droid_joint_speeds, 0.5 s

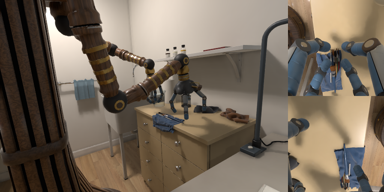R joints -48 15 49 110 -12 -109 -135, 627 -185 244, 16 0 -99, -64 77 -11, 144, tips 0 -85 179, 146 0 157, 0 79 179, -143 0 160. L joints 42 79 -116 109 64 -68 -60, 613 148 245, 10 0 -99, 71 70 7, 40, tips 0 30 179, 30 0 179, 0 -30 179, -30 0 178. Torso joints 463. Base. Camera 0 -781 494, 48 86 -18, 86 -50 -7

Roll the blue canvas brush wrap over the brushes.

[-0.03, 0.03, 0.02, -0.03, -0.02, -0.01, 0.19, 0.44, 0.000, 0.024, 0.000, 0.000, 0.000, 0.000, 0.000, -0.036, 0.000, 0.000, 0.000, 0.000, 0.00, 0.00, 0.00, 0.00, 0.00, 0.00, 0.00, 0.79, 0.000, 0.000, 0.000, 0.000, 0.000, 0.000, 0.000, 0.000, 0.000, 0.000, 0.000, 0.000, 0.000, 0.000, 0.000, 0.000]
